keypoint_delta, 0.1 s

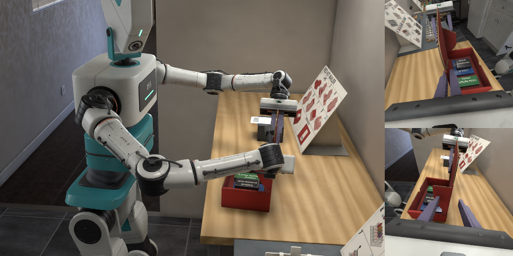R 250 674 1307, 18 55 82, 98 1 -22, 61. L 290 672 1496, -17 65 -74, -97 0 22, 7. Base. Camera 830, 0 38 92, 100 -1 0

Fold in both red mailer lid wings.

R510501520533498492463498508 L499500499509500497494500500 B500500500
